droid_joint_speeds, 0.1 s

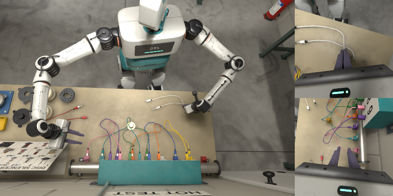R joints 88 70 -80 68 110 -89 -72, 509 -454 222, 15 40 -90, 94 -33 1, 30. L joints 75 48 -96 97 93 -82 -118, 384 227 24, -29 -7 -96, -24 97 1, 2. Torso joints 355. Base. Camera 654 -210 1214, -30 15 -94, 19 98 9

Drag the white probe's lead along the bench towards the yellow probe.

[0.00, 0.00, 0.00, 0.00, 0.00, 0.00, 0.00, 0.77, 0.00, 0.00, 0.00, 0.00, 0.00, 0.00, 0.00, 0.77, 0.000, 0.000, 0.000, 0.00]
